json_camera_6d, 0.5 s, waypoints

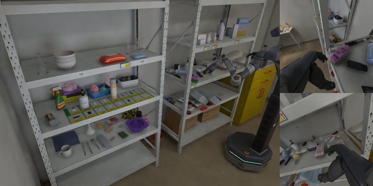R 1391 -446 2407, -81 58 9, -22 -44 87, 74, tips 15 2 125, 23 92 126, 6 92 126, -10 41 66, -21 40 59. L 767 -240 2175, -22 57 79, 82 -33 47, 77, tips 15 0 124, 24 -92 125, 6 -93 125, -10 -40 66, -22 -39 60. Base. Camera 942, 0 -88 -47
{"right": {"position": [1.391, -0.446, 2.407], "rotation": [-0.547, -0.680, -0.488, -0.221, -0.445, 0.868], "gripper": 0.074, "thumb": [0.015, 0.002, 0.125], "index": [0.023, 0.092, 0.126], "middle": [0.006, 0.092, 0.126], "ring": [-0.010, 0.041, 0.066], "little": [-0.021, 0.040, 0.059]}, "left": {"position": [0.767, -0.240, 2.175], "rotation": [-0.531, -0.750, 0.393, 0.817, -0.331, 0.473], "gripper": 0.077, "thumb": [0.015, 0.000, 0.124], "index": [0.024, -0.092, 0.125], "middle": [0.006, -0.093, 0.125], "ring": [-0.010, -0.040, 0.066], "little": [-0.022, -0.039, 0.060]}, "base": [0.000, 0.000, 0.000]}

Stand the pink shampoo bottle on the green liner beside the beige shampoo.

{"right": {"position": [1.392, -0.446, 2.407], "rotation": [-0.547, -0.680, -0.488, -0.221, -0.445, 0.868], "gripper": 0.074, "thumb": [0.015, 0.002, 0.125], "index": [0.023, 0.092, 0.126], "middle": [0.006, 0.092, 0.126], "ring": [-0.010, 0.041, 0.066], "little": [-0.021, 0.040, 0.059]}, "left": {"position": [0.648, -0.237, 2.204], "rotation": [-0.795, -0.537, 0.284, 0.533, -0.393, 0.749], "gripper": 0.073, "thumb": [0.015, -0.002, 0.124], "index": [0.024, -0.091, 0.125], "middle": [0.006, -0.091, 0.125], "ring": [-0.010, -0.040, 0.066], "little": [-0.021, -0.040, 0.060]}, "base": [0.000, 0.000, 0.000]}
